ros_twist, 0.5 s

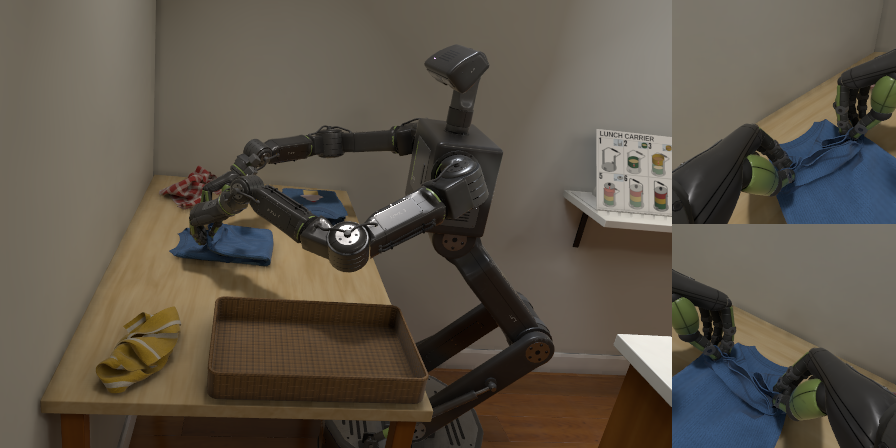R 643 -50 63, 0 34 -94, 99 16 5, 0, tips 16 37 125, 22 51 126, 4 53 126, -12 47 122, -28 48 109. L 644 78 64, 0 -34 -94, -98 16 -6, 0, tips 16 -39 125, 19 -54 126, 7 -51 127, -12 -47 121, -28 -49 109. Base. Camera 463 1522 722, -10 -92 -38, -99 5 13

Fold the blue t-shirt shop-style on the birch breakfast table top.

right_twist: {linear: {x: 0.063, y: -0.004, z: -0.022}, angular: {x: 0.00, y: -0.09, z: -0.12}}
right_gripper: {position: 0.000}
right_thumb: {thumb_x: 0.000, thumb_y: 0.000, thumb_z: 0.000}
right_index: {index_x: 0.000, index_y: 0.000, index_z: 0.000}
right_middle: {middle_x: 0.000, middle_y: 0.000, middle_z: 0.000}
right_ring: {ring_x: 0.000, ring_y: 0.000, ring_z: 0.000}
right_little: {little_x: 0.000, little_y: 0.000, little_z: 0.000}
left_twist: {linear: {x: 0.063, y: 0.005, z: -0.021}, angular: {x: 0.00, y: -0.08, z: 0.11}}
left_gripper: {position: 0.000}
left_thumb: {thumb_x: 0.000, thumb_y: 0.000, thumb_z: 0.000}
left_index: {index_x: 0.000, index_y: 0.000, index_z: 0.000}
left_middle: {middle_x: 0.000, middle_y: 0.000, middle_z: 0.000}
left_ring: {ring_x: 0.000, ring_y: 0.000, ring_z: 0.000}
left_little: {little_x: 0.000, little_y: 0.000, little_z: 0.000}
cmd_vel: {linear: {x: 0.000, y: 0.000}, angular: {z: 0.000}}
